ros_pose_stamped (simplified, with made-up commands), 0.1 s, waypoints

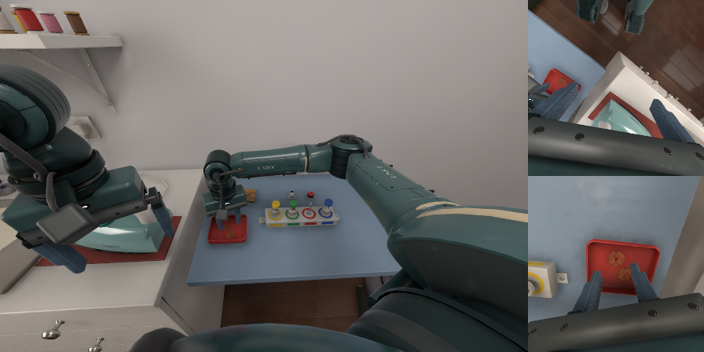R 458 -111 58, 0 0 -100, 11 99 0, 43. L 343 75 247, 0 0 -100, 0 100 0, 110. Base. Camera 105 -41 499, 70 -38 -61, -48 -88 0
right_pose: {position: {x: 0.4578, y: -0.1112, z: 0.0583}, orientation: {x: 0.055, y: 0.999, z: 0.000, w: 0.000}}
right_gripper: {position: 0.0425}
left_pose: {position: {x: 0.3431, y: 0.0746, z: 0.2468}, orientation: {x: 0.000, y: -1.000, z: 0.000, w: 0.000}}
left_gripper: {position: 0.1100}
base: {forward: 0.0000, left: 0.0000, turn_left: 0.000}

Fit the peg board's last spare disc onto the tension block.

right_pose: {position: {x: 0.4865, y: -0.1234, z: 0.0743}, orientation: {x: 0.059, y: 0.998, z: -0.001, w: -0.001}}
left_pose: {position: {x: 0.3430, y: 0.0736, z: 0.2469}, orientation: {x: 0.000, y: -1.000, z: 0.000, w: 0.000}}
base: {forward: -0.0002, left: 0.0003, turn_left: 0.000}
